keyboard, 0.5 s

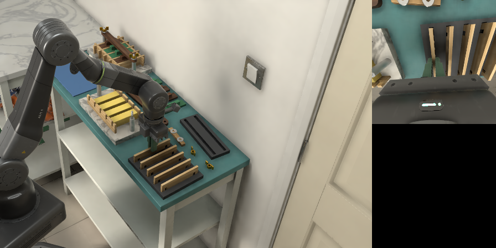R -31 1186 1205, 0 100 0, 62 0 -78, 7. Base. Camera 1234, 5 66 75, 100 -7 0

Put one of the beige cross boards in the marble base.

> a13 r46 w17 x7
